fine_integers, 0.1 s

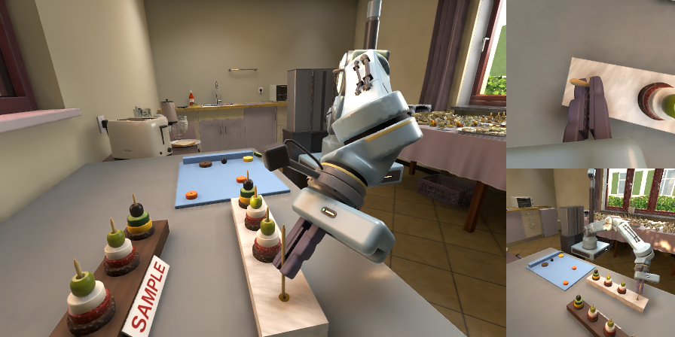R 695 -491 79, 22 -68 -70, -95 -30 0, 3. Camera 903 -577 269, -92 22 -32, 24 97 -4
69461,-49094,7872,20488,-14968,8589,257

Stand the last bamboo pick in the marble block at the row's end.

69474,-48999,7671,20484,-14975,8590,0
